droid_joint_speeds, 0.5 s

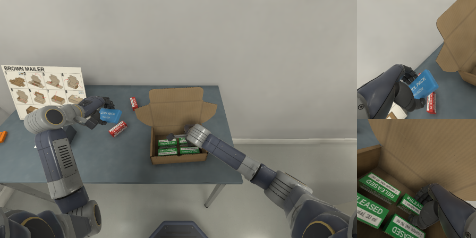R joints 28 38 -81 85 9 -67 53, 523 -48 31, 0 0 -100, 100 8 0, 41, tips 15 19 124, 21 75 125, 4 74 125, -13 75 122, -27 77 109. L joints 37 24 -12 105 36 -81 -28, 533 297 212, 30 -8 -95, -92 25 -31, 53, tips 15 -13 124, 21 -81 125, 3 -81 125, -12 -81 121, -27 -78 109. Torso joints 634. Base. Head 0 50. Camera 111 1 690, 64 0 -77, 0 -100 0

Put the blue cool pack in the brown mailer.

[0.07, 0.24, 0.15, 0.51, 0.29, -0.48, -0.12, 0.45, 0.001, -0.014, 0.000, 0.000, 0.013, 0.000, 0.000, 0.013, 0.000, 0.000, 0.013, 0.000, 0.000, 0.014, 0.000, -0.32, -0.41, -0.32, 0.77, -0.89, -0.32, 0.65, 0.60, 0.000, 0.000, 0.000, 0.000, 0.000, 0.000, 0.000, 0.000, 0.000, 0.000, 0.000, 0.000, 0.000, 0.000, 0.000, 0.000, 0.000, 0.000, 0.000, 0.00, 0.00]
